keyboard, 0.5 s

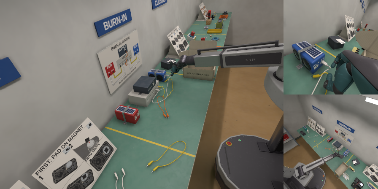R 162 701 1236, -44 90 8, 17 0 99, 5, tips 17 30 104, 18 65 105, 6 36 87, -9 31 78, -18 32 70. Base. Camera 785, -9 58 81, 99 15 0

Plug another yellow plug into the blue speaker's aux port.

> a8 f8 i4 l6
